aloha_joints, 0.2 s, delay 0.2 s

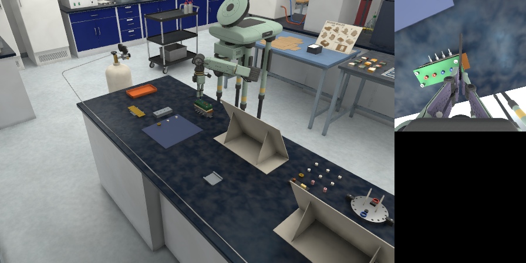R joints -84 101 65 130 65 101 149, 540 97 122, 0 0 -100, -33 -94 0, 4. Torso joints 610. Base. Camera 1719 1460 1027, -54 -63 -56, -76 65 0
[-1.471, 1.763, 1.135, 2.263, 1.138, 1.770, 2.598, 0.03, 0.610, 0.000, 0.000, 0.000]

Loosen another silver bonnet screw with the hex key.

[-1.522, 1.845, 1.176, 2.261, 1.104, 1.684, 2.152, 0.00, 0.610, 0.000, 0.000, 0.000]
